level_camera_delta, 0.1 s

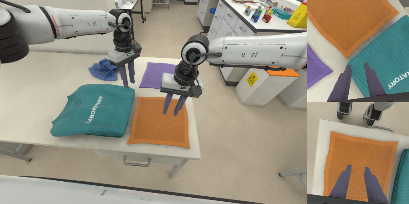R 70 411 277, -14 99 -6, -99 -14 8, 33. L -120 403 442, -3 100 -8, -60 -8 -80, 33. Base. Head 6 52. Camera 1365, 0 78 62, 100 0 0

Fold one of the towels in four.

R522503515498519497500 L509502503501490497500 B500500500
